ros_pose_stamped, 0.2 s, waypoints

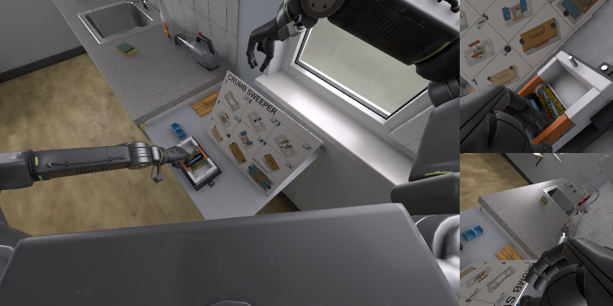R 521 -118 381, 0 0 -100, 76 64 0, 14, tips 13 26 104, 20 52 105, 5 53 105, -9 34 55, -18 33 50. L 399 161 51, 0 1 -100, -56 83 1, 13, tips 13 -27 104, 20 -52 105, 3 -54 107, -8 -33 49, -18 -33 45. Base. Head -5 62. Camera 118 -5 651, 47 -4 -88, -9 -100 0
right_pose: {position: {x: 0.5209, y: -0.1176, z: 0.3806}, orientation: {x: -0.422, y: -0.907, z: 0.000, w: 0.001}}
right_gripper: {position: 0.0136}
right_thumb: {thumb_x: 0.0129, thumb_y: 0.0263, thumb_z: 0.1041}
right_index: {index_x: 0.0200, index_y: 0.0523, index_z: 0.1049}
right_middle: {middle_x: 0.0053, middle_y: 0.0527, middle_z: 0.1048}
right_ring: {ring_x: -0.0085, ring_y: 0.0341, ring_z: 0.0554}
right_little: {little_x: -0.0181, little_y: 0.0330, little_z: 0.0500}
left_pose: {position: {x: 0.3995, y: 0.1606, z: 0.0509}, orientation: {x: -0.292, y: 0.956, z: 0.006, w: 0.001}}
left_gripper: {position: 0.0132}
left_thumb: {thumb_x: 0.0125, thumb_y: -0.0270, thumb_z: 0.1039}
left_index: {index_x: 0.0200, index_y: -0.0517, index_z: 0.1048}
left_middle: {middle_x: 0.0034, middle_y: -0.0539, middle_z: 0.1065}
left_ring: {ring_x: -0.0082, ring_y: -0.0332, ring_z: 0.0491}
left_little: {little_x: -0.0182, little_y: -0.0327, little_z: 0.0448}
base: {forward: 0.0000, left: 0.0000, turn_left: 0.000}
head: {pan: -0.087, tilt: 1.080}

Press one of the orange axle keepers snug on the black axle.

right_pose: {position: {x: 0.5210, y: -0.1178, z: 0.3808}, orientation: {x: -0.421, y: -0.907, z: 0.001, w: 0.001}}
right_gripper: {position: 0.0128}
right_thumb: {thumb_x: 0.0130, thumb_y: 0.0269, thumb_z: 0.1041}
right_index: {index_x: 0.0209, index_y: 0.0524, index_z: 0.1049}
right_middle: {middle_x: 0.0044, middle_y: 0.0518, middle_z: 0.1048}
right_ring: {ring_x: -0.0086, ring_y: 0.0343, ring_z: 0.0539}
right_little: {little_x: -0.0177, little_y: 0.0331, little_z: 0.0498}
left_pose: {position: {x: 0.4027, y: 0.1617, z: 0.0633}, orientation: {x: -0.293, y: 0.956, z: 0.008, w: 0.003}}
left_gripper: {position: 0.0144}
left_thumb: {thumb_x: 0.0116, thumb_y: -0.0270, thumb_z: 0.1039}
left_index: {index_x: 0.0200, index_y: -0.0516, index_z: 0.1047}
left_middle: {middle_x: 0.0044, middle_y: -0.0539, middle_z: 0.1055}
left_ring: {ring_x: -0.0082, ring_y: -0.0332, ring_z: 0.0501}
left_little: {little_x: -0.0180, little_y: -0.0327, little_z: 0.0449}
base: {forward: 0.0004, left: 0.0002, turn_left: 0.000}
head: {pan: -0.078, tilt: 1.065}
